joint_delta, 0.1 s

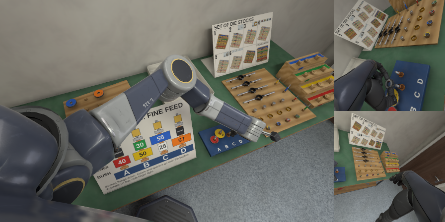R joints 79 80 -45 102 77 -100 13, 432 -402 451, 0 0 -100, 100 0 0, 96, tips 15 -12 123, 21 106 124, 4 106 125, -13 107 122, -28 104 102. L joints -19 77 -121 53 55 -61 98, 536 -103 82, -1 10 -100, -100 -7 0, 10, tips 17 -29 107, 18 -63 108, 6 -45 63, -10 -42 56, -22 -42 51. Torso joints 739. Base. Head 24 56. Camera 100 26 739, 52 23 -83, 40 -92 0

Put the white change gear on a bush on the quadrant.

L497492500490497506498490t500495497i501507497m500500501r500500500l500500500 B500500500
